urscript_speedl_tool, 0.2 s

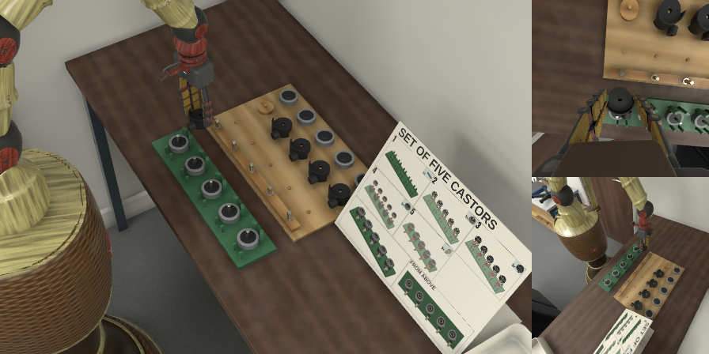R -170 1391 1360, 1 100 0, 65 -1 -76, 54. Base. Camera 1491, 0 77 64, 100 1 0

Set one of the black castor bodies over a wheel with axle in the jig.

speedl(in_tool([-0.183, -0.028, 0.005, 0.00, 0.00, 0.00]), a=5)
rq_move(168)
set_base([0.000, 0.000, 0.00])
